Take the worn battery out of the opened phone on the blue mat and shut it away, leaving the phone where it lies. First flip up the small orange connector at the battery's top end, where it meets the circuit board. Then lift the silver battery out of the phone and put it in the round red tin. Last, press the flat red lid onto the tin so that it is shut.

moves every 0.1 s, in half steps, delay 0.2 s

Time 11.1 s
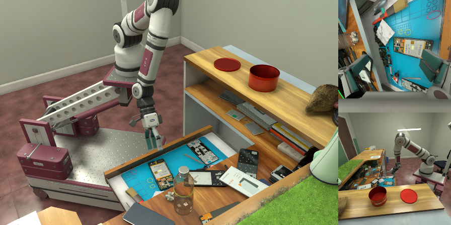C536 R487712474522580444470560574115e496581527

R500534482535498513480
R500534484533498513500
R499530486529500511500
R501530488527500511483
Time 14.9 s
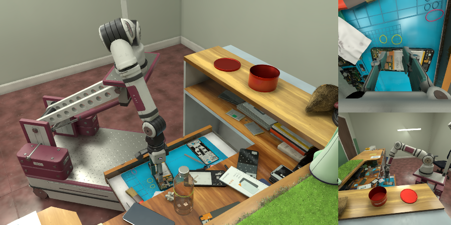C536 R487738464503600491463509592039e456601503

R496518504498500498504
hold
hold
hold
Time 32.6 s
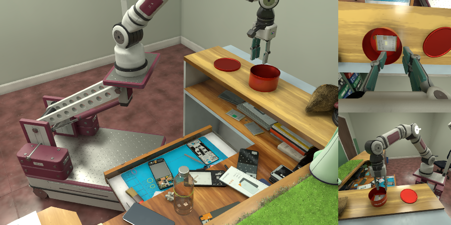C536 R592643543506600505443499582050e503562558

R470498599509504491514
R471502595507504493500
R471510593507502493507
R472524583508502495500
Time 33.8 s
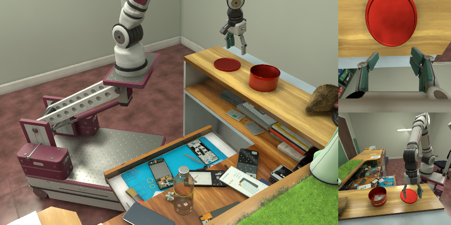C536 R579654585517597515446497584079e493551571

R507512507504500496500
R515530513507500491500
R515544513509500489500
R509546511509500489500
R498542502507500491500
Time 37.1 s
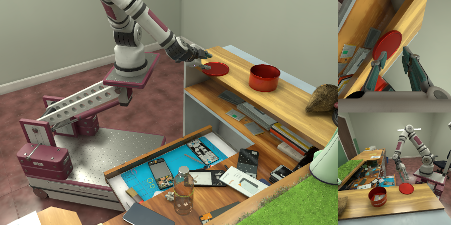C536 R540659557558552562498425566039e440566526

R481510492530522501500
R483512492530524501500
R485514493530524501500
R487516495532522501500
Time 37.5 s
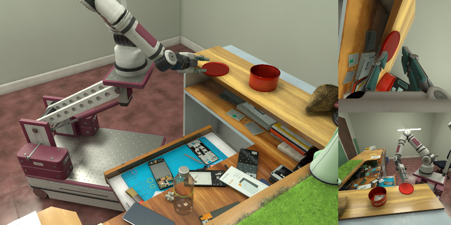C536 R536661554568539562509411545036e431576519

R487518495532522501500
R490516497528522501500
R490512497524520502500
R494506499514512501500
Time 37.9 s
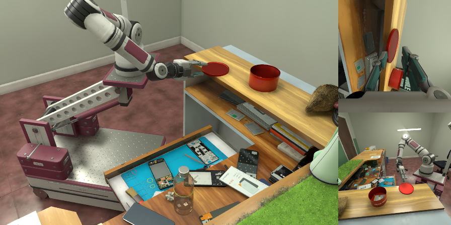C536 R533665553578525557515403521036e422590513

hold
hold
hold
R502508504505498491500
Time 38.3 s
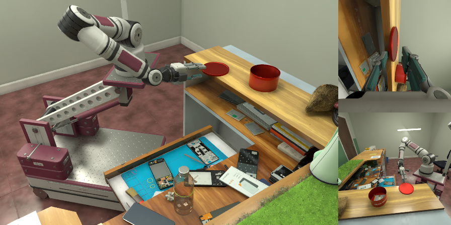C536 R533667553582520553517402511036e418594511

R509516507510498483497
R513520511514500481500
R517516514512500481496
R517510514509500485500
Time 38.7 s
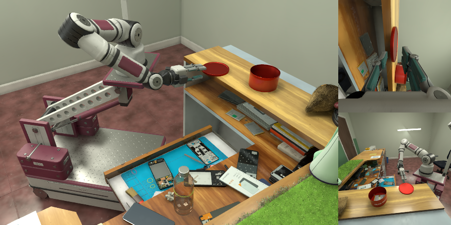C536 R534670553583511555509401506036e417608506

R515504513
R509498507502500498500
hold
hold
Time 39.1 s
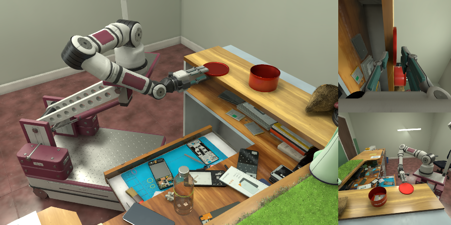C536 R537672556584501555500400500032e418619503

R498498502500500500467
hold
hold
hold
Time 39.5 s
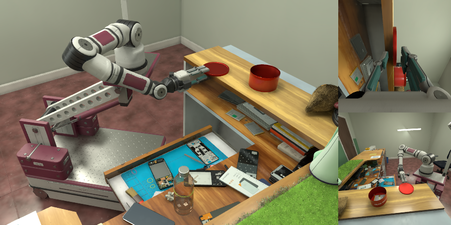C536 R538672556584500555500400500028e419620503

hold
hold
hold
hold
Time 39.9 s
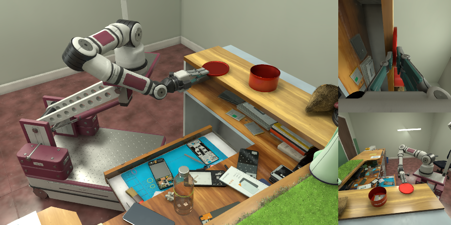C536 R538672556583500555500400500009e419620503

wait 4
R502478500498500502500
R504454498
R504426496498500502500
R509410491498500504500
R522410480496500504500
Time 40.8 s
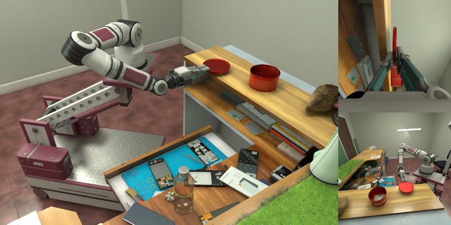C536 R539663555583502555502400501009e418610505

R537418464
R553442449500500500500
R564468437
R572486431
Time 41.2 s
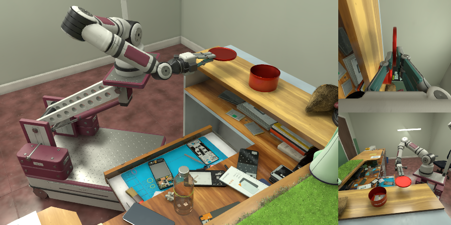C536 R546647548583506555505400503009e424592511

R572496431
R572500431
R570500431
R570500431
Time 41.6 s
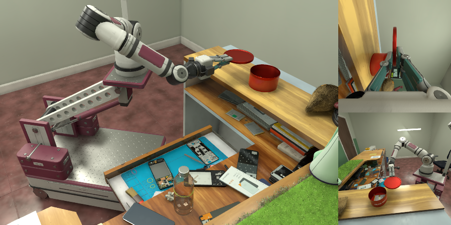C536 R562646533583505556504400503009e439594507

R566500435
R553498449
R538498462
R518498480
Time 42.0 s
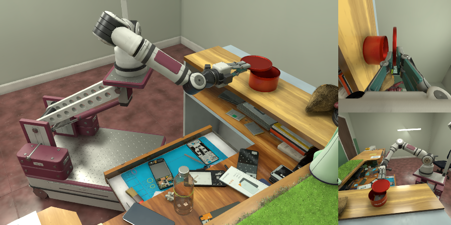C536 R575646520583505556504400503009e450597504

R504498496
hold
hold
hold
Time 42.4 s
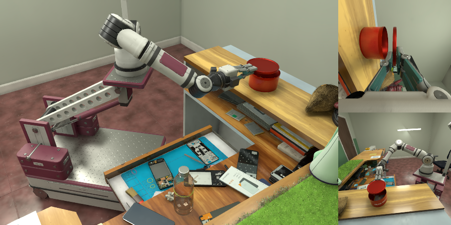C536 R579646516583505555504400503009e455599504

hold
hold
hold
R498494502
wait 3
R509500509496500504500
R522504520493500511500
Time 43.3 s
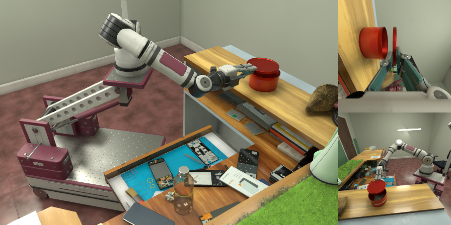C536 R579646516583505555504400503009e455599504

R531506527489500513500
R529510527489500513500
R518514518493500509500
R507514507
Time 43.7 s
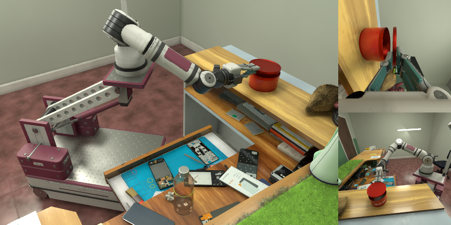C536 R583648519583513555510401507009e459595506

R496510500500500502500
R490502497
R487496495
R490496497
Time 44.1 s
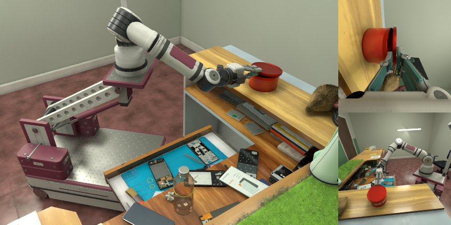C536 R586651521582518554515402510009e462595506

hold
R498496500500500500510
R498496500500500500505
hold
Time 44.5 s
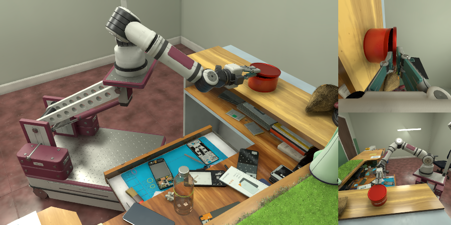C536 R584651521582518554515402510009e461594506

hold
hold
R490494497498502502500
R481492492496502502500
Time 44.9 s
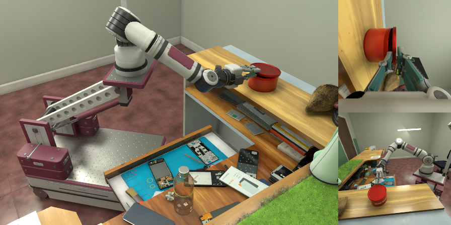C536 R584651520582518554515402510013e461594506

R477490488496500502500
R477492488498500504500
R479488490498500504500
R483486494496500504500
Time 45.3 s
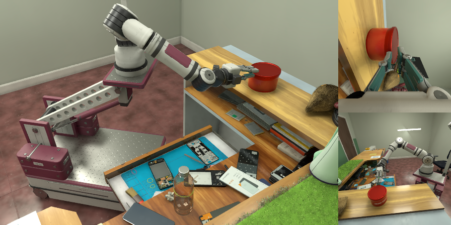C536 R580650518582520553517402511014e458591508

R490490497
hold
hold
hold
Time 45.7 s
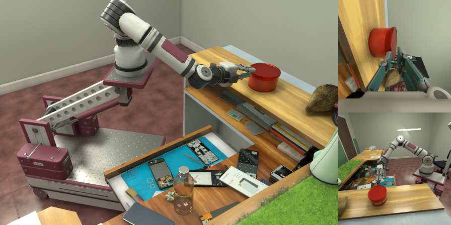C536 R578649516582523553519403513014e457588509

R513488509497500506494
R526482518491498515486
R537480529486498523500
R541484530483500528500
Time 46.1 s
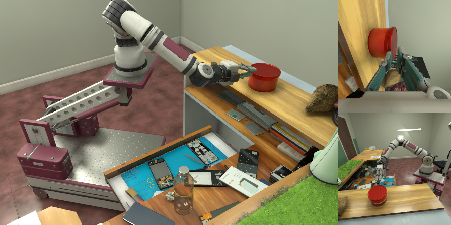C536 R580648517581527552523404515008e458587510

R543490532481500528500
R543496532481500528500
R543498530481500528500
R541500530483500528500
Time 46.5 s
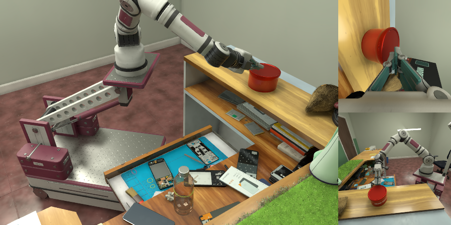C536 R590646524572552547543414528000e475572525

R530508523488500519500
R517518514491500511500
R507520505
R503516506
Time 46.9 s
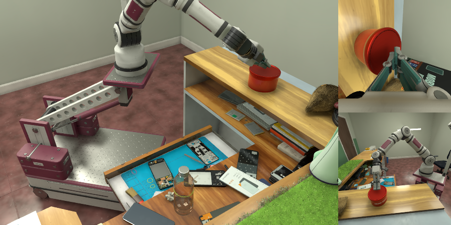C536 R597648529563566541555425536000e486568533

R500514502500502500500
R500520502
R502526504500500502500
R505532506
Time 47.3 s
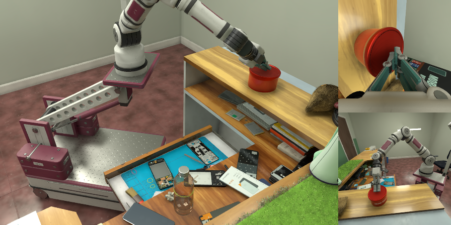C536 R598650529563566541555425536000e487569533

R505530508
R507532507
R507532507
hold
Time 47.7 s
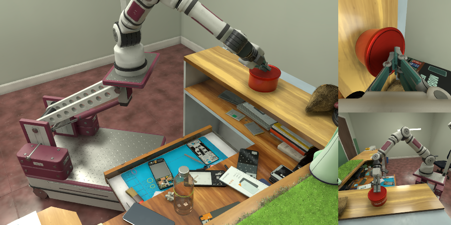C536 R598651529563566541555425536000e487570533

hold
R503516506
R498498502500500502510
R492476497504500496509
R479456490507500489525
R453456470512500481500
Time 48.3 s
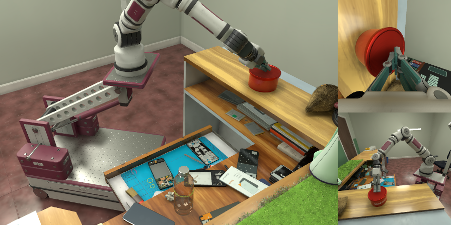C536 R598650529563566541555425536004e486569533

R429470457516500474536
R417486448517500472500
R417492450517500472532
R421498451516500476500
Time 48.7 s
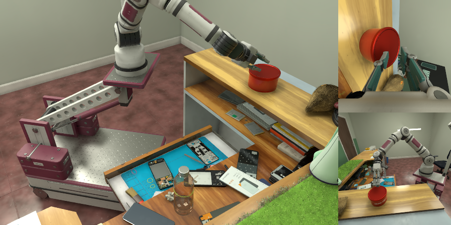C536 R589644523570555546546416530040e475569527

R423504451512500481535
R438504462509498485500
R453504472507498489500
R475500488
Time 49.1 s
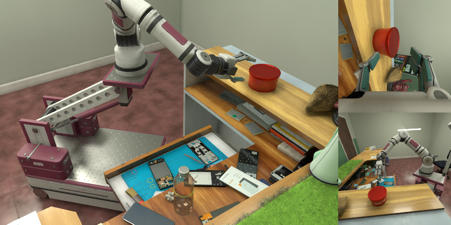C536 R570644511579535551529406519089e455578516

R492498497502500498500
hold
R500498502
hold
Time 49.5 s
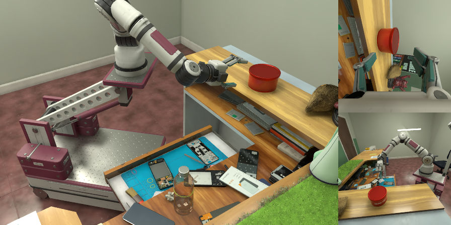C536 R565645508580530552525405517090e452580514

R498496502
hold
hold
hold
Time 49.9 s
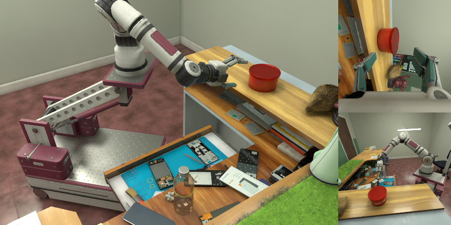C536 R565645508580530552525405517090e452579514

hold
hold
hold
hold
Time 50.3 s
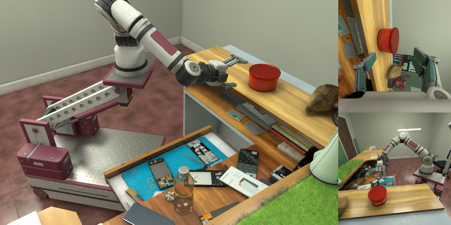C536 R565645508580530552525405517090e452579514

done
